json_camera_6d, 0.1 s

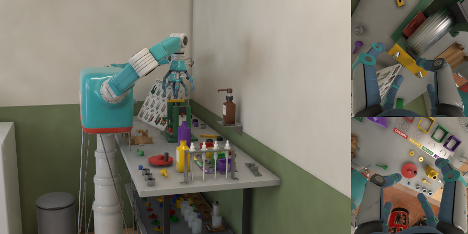R 11 -138 2097, -1 98 20, -4 20 -98, 48, tips 0 -29 124, 66 0 123, 0 32 124, -66 0 123. L 0 -128 2615, 1 98 17, 22 17 -96, 38, tips 0 25 123, 63 0 123, 0 -27 123, -63 0 123. Base. Camera 646, 0 -98 -21
{"right": {"position": [0.011, -0.138, 2.097], "rotation": [0.999, 0.018, -0.037, -0.039, 0.200, -0.979], "gripper": 0.048, "thumb": [0.000, -0.029, 0.124], "index": [0.066, 0.000, 0.123], "middle": [0.000, 0.032, 0.124], "ring": [-0.066, 0.000, 0.123]}, "left": {"position": [0.000, -0.128, 2.615], "rotation": [0.974, -0.049, 0.219, 0.224, 0.166, -0.960], "gripper": 0.038, "thumb": [0.000, 0.025, 0.123], "index": [0.063, 0.000, 0.123], "middle": [0.000, -0.027, 0.123], "ring": [-0.063, 0.000, 0.123]}, "base": [0.000, 0.000, 0.000]}

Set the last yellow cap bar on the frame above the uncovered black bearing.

{"right": {"position": [0.011, -0.137, 2.097], "rotation": [0.999, 0.018, -0.037, -0.039, 0.200, -0.979], "gripper": 0.102, "thumb": [0.000, -0.064, 0.126], "index": [0.071, 0.000, 0.123], "middle": [0.000, 0.065, 0.126], "ring": [-0.072, 0.000, 0.123]}, "left": {"position": [0.000, -0.128, 2.615], "rotation": [0.975, -0.049, 0.219, 0.224, 0.166, -0.960], "gripper": 0.038, "thumb": [0.000, 0.025, 0.123], "index": [0.063, 0.000, 0.123], "middle": [0.000, -0.027, 0.123], "ring": [-0.063, 0.000, 0.123]}, "base": [0.000, 0.000, 0.000]}
